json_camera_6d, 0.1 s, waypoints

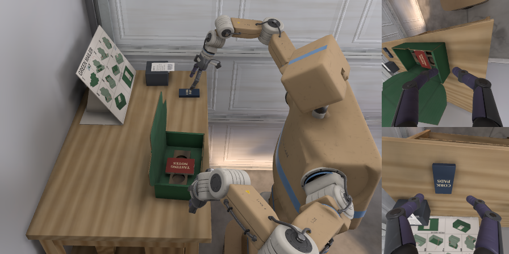R 5 -217 1618, -43 68 59, 1 66 -75, 88, tips 0 -53 146, 0 52 147. L 8 210 1070, -18 27 95, -21 93 -31, 28, tips 0 22 146, 0 -22 146. Base. Camera 1825, 1 -74 -67
{"right": {"position": [0.005, -0.217, 1.618], "rotation": [0.903, 0.315, 0.291, 0.013, 0.660, -0.751], "gripper": 0.088, "thumb": [0.000, -0.053, 0.146], "index": [0.000, 0.052, 0.147]}, "left": {"position": [0.008, 0.210, 1.070], "rotation": [0.960, 0.256, 0.111, -0.212, 0.928, -0.306], "gripper": 0.028, "thumb": [0.000, 0.022, 0.146], "index": [0.000, -0.022, 0.146]}, "base": [0.000, 0.000, 0.000]}

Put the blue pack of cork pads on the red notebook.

{"right": {"position": [0.004, -0.203, 1.640], "rotation": [0.902, 0.315, 0.294, 0.009, 0.669, -0.743], "gripper": 0.088, "thumb": [0.000, -0.053, 0.146], "index": [0.000, 0.052, 0.147]}, "left": {"position": [0.008, 0.211, 1.070], "rotation": [0.961, 0.251, 0.113, -0.206, 0.927, -0.312], "gripper": 0.028, "thumb": [0.000, 0.022, 0.146], "index": [0.000, -0.022, 0.147]}, "base": [0.000, 0.000, 0.000]}
